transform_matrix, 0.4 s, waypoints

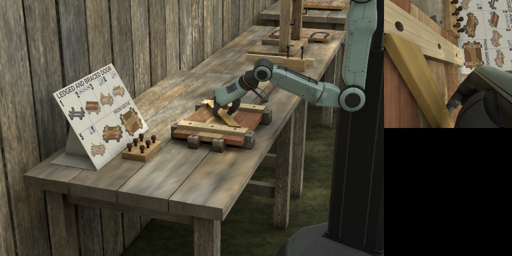R 292 -436 72, -36 -47 -81, 82 -57 -3, 16, tips 20 32 148, 21 80 150, 8 54 76, -13 52 68. Base. Camera 2073 912 870, -71 -60 -36, -64 77 -1
matrix: 0.445 0.820 -0.360 0.292 0.673 -0.572 -0.469 -0.436 -0.590 -0.034 -0.806 0.072; gripper: 0.016; thumb: 0.020 0.032 0.148; index: 0.021 0.080 0.150; middle: 0.008 0.054 0.076; ring: -0.013 0.052 0.068
base: 0.000 0.000 0.000

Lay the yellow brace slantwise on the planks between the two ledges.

matrix: 0.466 0.820 -0.332 0.291 0.657 -0.572 -0.491 -0.433 -0.593 0.010 -0.805 0.067; gripper: 0.003; thumb: 0.020 0.031 0.148; ring: -0.013 0.051 0.068
base: 0.000 0.000 0.001
